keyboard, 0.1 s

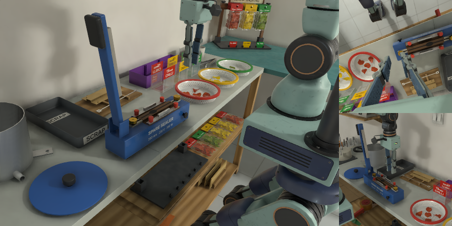R 93 290 895, 0 100 0, -64 0 -77, 28. Base. Camera 1307, 3 49 87, 100 -7 0

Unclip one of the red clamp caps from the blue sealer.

B 4 8 1.7
